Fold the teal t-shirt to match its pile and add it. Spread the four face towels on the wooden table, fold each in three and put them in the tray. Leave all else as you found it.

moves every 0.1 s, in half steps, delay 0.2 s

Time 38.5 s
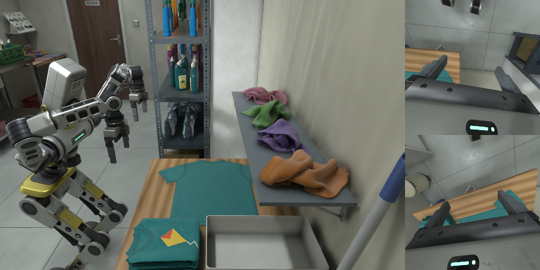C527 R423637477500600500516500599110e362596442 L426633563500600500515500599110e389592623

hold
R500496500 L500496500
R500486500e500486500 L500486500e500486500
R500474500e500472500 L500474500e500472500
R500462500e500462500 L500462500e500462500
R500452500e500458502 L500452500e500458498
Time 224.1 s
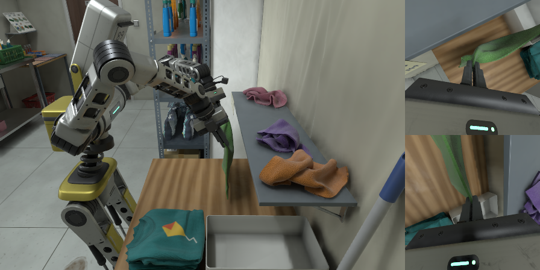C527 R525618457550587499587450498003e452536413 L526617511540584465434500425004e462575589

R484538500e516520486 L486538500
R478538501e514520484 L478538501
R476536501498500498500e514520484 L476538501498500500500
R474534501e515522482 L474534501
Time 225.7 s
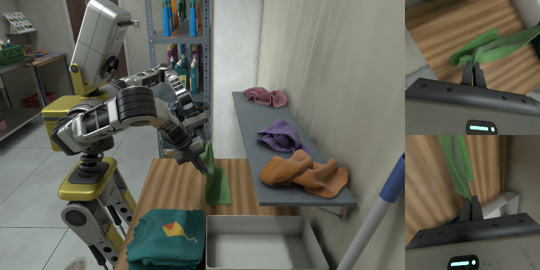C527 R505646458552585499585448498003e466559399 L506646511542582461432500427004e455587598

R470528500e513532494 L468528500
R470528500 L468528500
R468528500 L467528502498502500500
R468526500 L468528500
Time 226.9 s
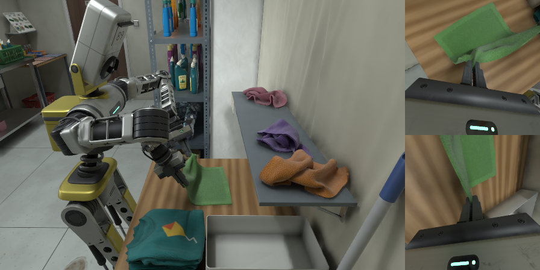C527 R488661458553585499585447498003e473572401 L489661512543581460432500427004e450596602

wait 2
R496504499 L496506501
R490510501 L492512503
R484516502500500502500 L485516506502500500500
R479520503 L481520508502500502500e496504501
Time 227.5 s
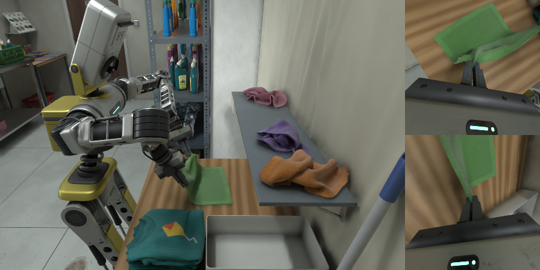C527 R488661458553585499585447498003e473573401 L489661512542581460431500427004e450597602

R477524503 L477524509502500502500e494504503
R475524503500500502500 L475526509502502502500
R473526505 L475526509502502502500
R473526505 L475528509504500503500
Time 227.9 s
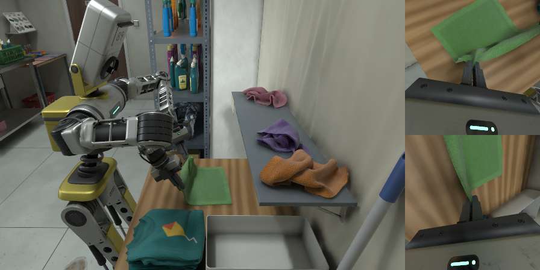C527 R484665459552585499585448498003e475577404 L485665514542582461432500427004e449598603

R473526503500500502500e509524521 L473528509504500503500
R473526503e510524519 L473526507
R473524505500500502500e510524519 L473524509502500502500
R473524503500500502500 L473526509503500504500
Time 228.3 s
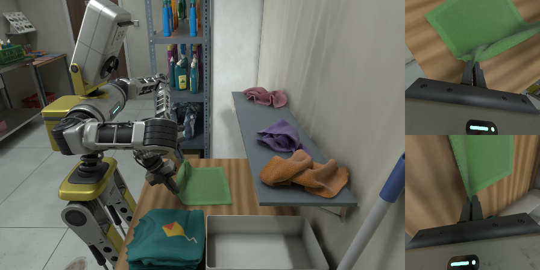C527 R478671459550586499586450498003e477582408 L479671515540583462432500427004e447601603

R473526503500500502500 L473526509503500504500
R473526503500500502500 L473524507504500503500
R476522501500500502500 L473522507504500503500
R478518501500500502500 L475520505
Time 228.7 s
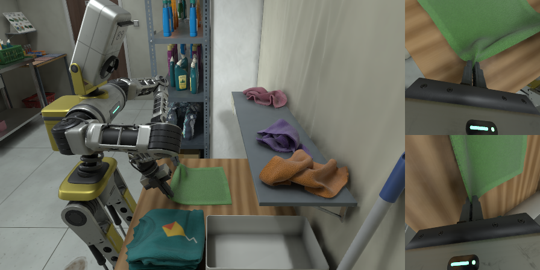C527 R473676460549587499587451498003e479588412 L474676517539585464432500427004e445604604

R482516502500500502500 L481516506502502502500
R486512500 L487512506e486514502
R492506499 L494508503502500502500
R496502497 L498502502
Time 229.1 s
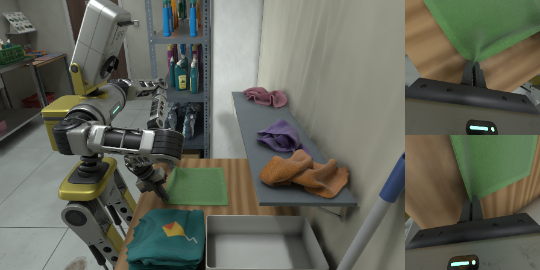C527 R467681461548588499588452498003e480594414 L468681518537586465431500427004e443607604

hold
hold
hold
R500500498500500500510 L500500502500500498521
hold
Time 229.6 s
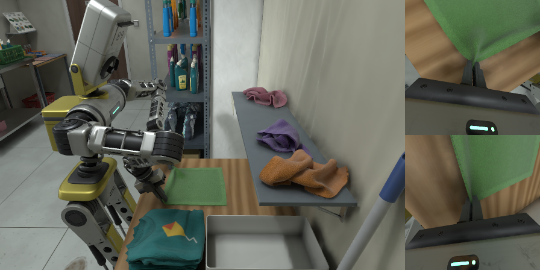C527 R466682461547588499588453498003e480595415 L467682518536587465431499427004e442608605

hold
R502498500500500500497
hold
R500500502500500500503
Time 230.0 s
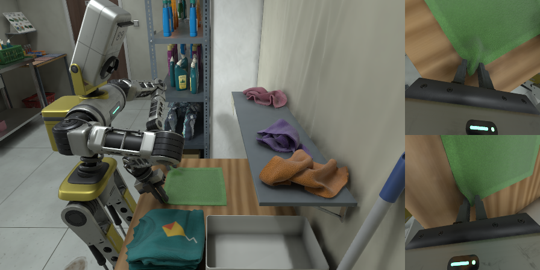C527 R466682461547588499588453498013e480595414 L467682519537586465431500427025e442608605

R500500502
hold
hold
hold
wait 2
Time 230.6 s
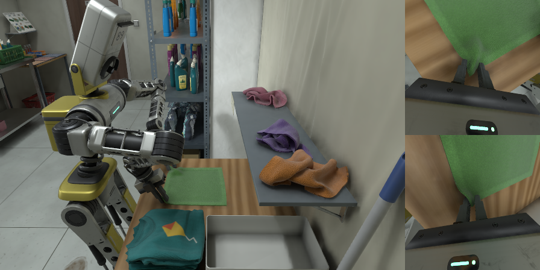C527 R466682461547588499588453498012e480595415 L467682519537586465431500427025e442608605

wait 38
R500500500500500500504 L500500500500500500515
hold
hold
hold
R500500498500500502500 L500498500502500502500
R495498495499500504500 L500494500503502504500
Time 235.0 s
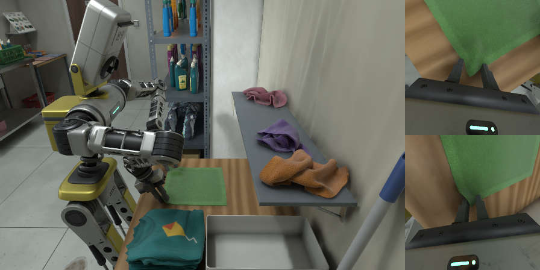C527 R466682461547588499588453498016e480595415 L467682519537586465431500427040e442608605

R487496492501500508504 L500488498505506505500
R483492490500500512500 L498484498509508507500
R485488488500500516500 L500480500511510509500
R491478491500500518500 L502476500513512512500
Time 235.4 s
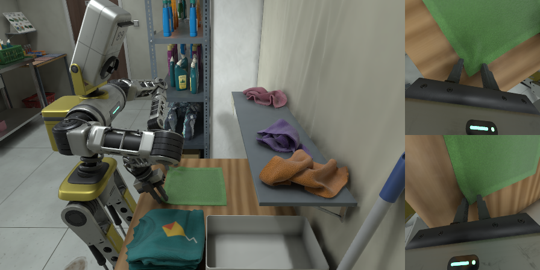C527 R464681460543590499590457498020e479594413 L467680518533588467429500429040e443607604

R497466494499500520504e488444470 L502472500514512514500
R505458495499500520500e484432468 L502472500515516512500
R511456495501500520500 L506476501513518510497
R516464498502500518500 L514476500509520507500
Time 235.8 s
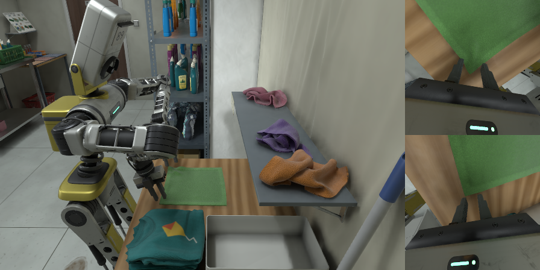C527 R463675458530595499595470498024e477586407 L467675518522594474423500436040e449602602

R522472501504500517503 L522476501507522505500
R534476502504500515500 L530476502508522503500
R544478504507500511500 L534476500508522503497
R554480505507500511500 L540478499506522503500
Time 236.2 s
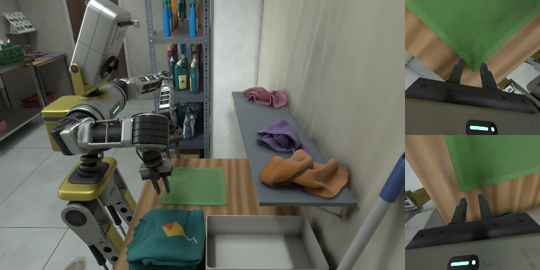C527 R467668457517598501598483498027e473575399 L471669519514596478414501449037e453597600

R562482506507498511500e489494489 L546478500506524503500e520472483
R566486507507498511500e493496491 L550480501508524503500
R566488505507500511503 L552482501508522503496
R566492505505500511500 L554486501508522503500
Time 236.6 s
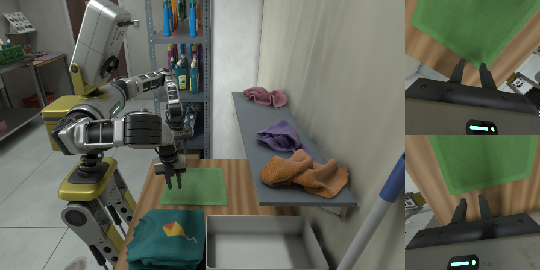C527 R479663459509599506600491498027e469572394 L480664519508598481407501465034e457591597

R564494504505498511500 L554490501506524503500
R560500504 L556496501506522501500
R558504502502500502500 L557502499506520501500
R556512501 L559510500506518501500
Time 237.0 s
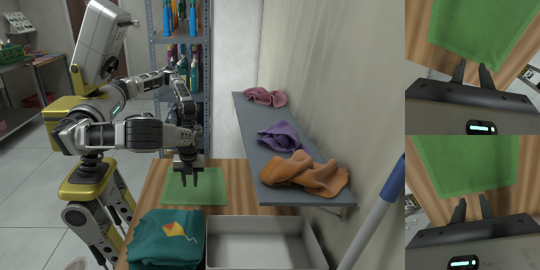C527 R493662460501599510600499498030e470574394 L492662519503599485402500481030e462588592

R556516501 L563516498504518501500
R553520499 L561520500502516500500
R547520498 L557520499502514498500e522506471
R536518501 L546518500502510498500
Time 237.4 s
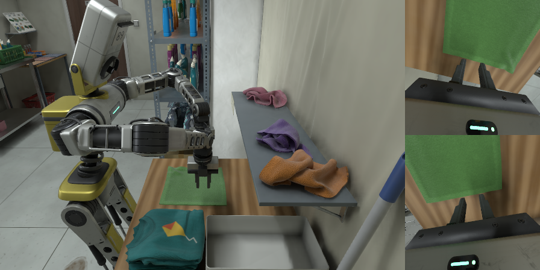C527 R505664460500599510600500498030e472579397 L505664518500599488400499495030e468589585

R528514500 L534516498502508500500
R516508500 L520510501
hold
hold
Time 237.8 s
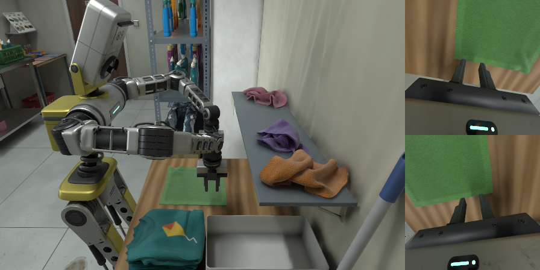C527 R513668460500599510600500498030e475583400 L514668518499599490400499502030e472591579

hold
R510504499 L508506499
R520510499 L516512500
R528520500 L524520501
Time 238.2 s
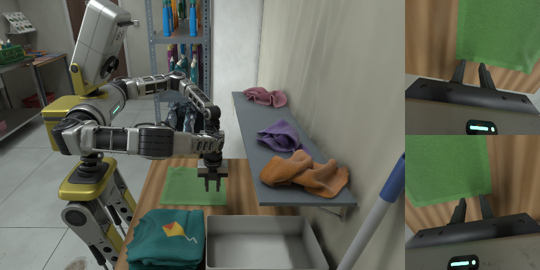C527 R513668460500599510600500498030e475583401 L514668518499599490400500502030e472592579

R534528498 L528528502
R533532498 L526532503
R526534499 L520534503
R516536500 L512536502
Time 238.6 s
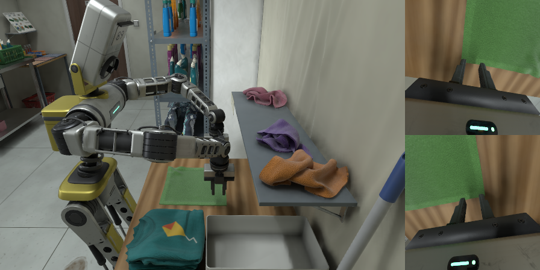C527 R519672459500599510600500498030e476587404 L519672519499599490400500502030e474594576

R508536499 L506536499
R502532498 L502530500
R500524500 L500522502
R500518500 L500516500
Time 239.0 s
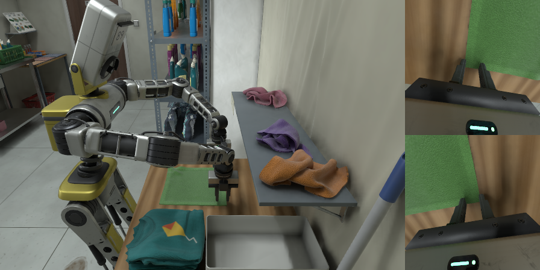C527 R523680459500599510600500498030e478593407 L522681519499599490400499502030e475599573

R500514500 L500514500
R500508500 L500508500
R498506500500500500493 L500506500500500500493
R496506499 L498506500
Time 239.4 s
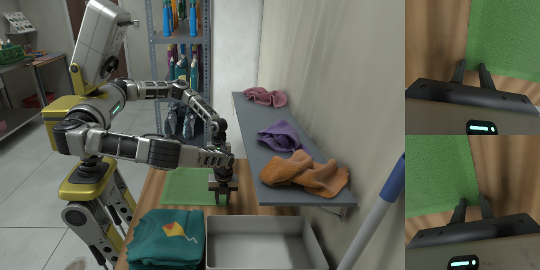C527 R523683459501599510600500498030e478596408 L522683519500599489400500502030e476601572

R496506499500500500495 L496504499500500500490
R494506499 L494506499
R494506499500500500495 L492506501500500500490
R492506499 L492506501
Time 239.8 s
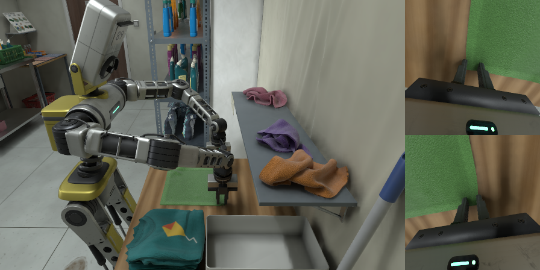C527 R522683459501599510600499498019e478596408 L521683519500599489400500502021e476601572

R492506499500500502493 L492506501500500502492
R490506499500500502493e502494502 L490506501500500502492
R490506499500500502495 L490506503
L492506503502500500495
